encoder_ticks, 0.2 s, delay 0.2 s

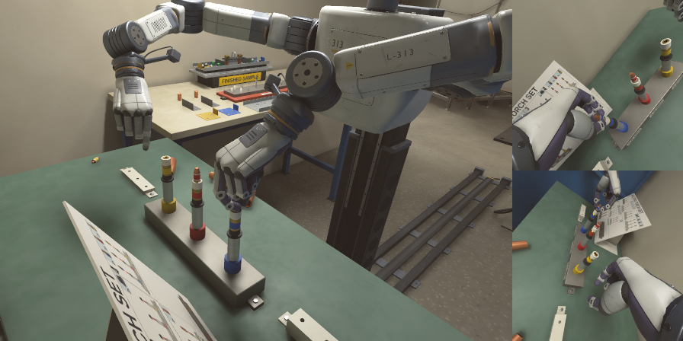R joints 100 51 -105 90 120 -53 -43, 582 -199 172, 0 -1 -100, 34 94 -1, 12, tips 15 28 124, 15 66 126, 7 43 74, -10 41 66, -22 39 59. L joints 117 39 -123 110 71 -47 62, 573 127 185, 0 1 -100, -95 32 0, 2, tips 17 -39 123, 23 -59 124, 5 -53 124, -9 -41 57, -21 -41 52. Torso joints 693. Base. Camera 879 488 502, -60 -64 -48, -75 66 7
3185,2632,848,3069,3417,1446,1564,12,15,28,124,15,66,126,7,43,74,-10,41,66,-22,39,59,3380,2497,647,3300,2850,1515,2757,2,17,-39,123,23,-59,124,5,-53,124,-9,-41,57,-21,-41,52,693,0,0,2048

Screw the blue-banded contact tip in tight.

3188,2633,848,3069,3417,1444,1565,12,15,28,124,16,66,126,6,43,74,-10,41,66,-21,39,60,3283,2561,759,3202,3185,1584,2059,0,15,-47,120,23,-55,123,6,-49,123,-10,-43,56,-21,-41,52,691,0,0,2048
